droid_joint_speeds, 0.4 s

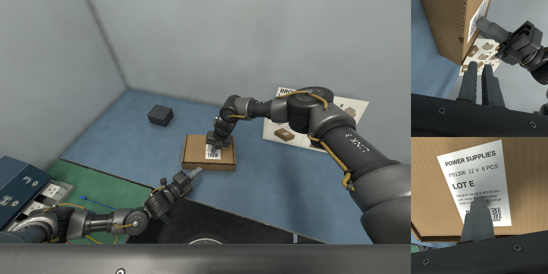R joints 79 7 -111 70 -54 2 -23, 559 -39 89, 1 21 -98, -4 -98 -21, 0. L joints 23 34 -91 109 38 -15 -54, 426 29 125, 71 -68 -18, 24 -1 97, 9. Torso joints 863. Base. Head 0 52. Camera 125 0 752, 62 0 -79, 0 -100 0

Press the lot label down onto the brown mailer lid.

[0.02, 0.10, 0.02, 0.41, -0.02, -0.20, 0.24, 0.99, 0.00, 0.00, 0.00, -0.01, 0.00, 0.01, 0.01, 0.92, 0.003, 0.000, 0.000, 0.000, 0.00, 0.00]
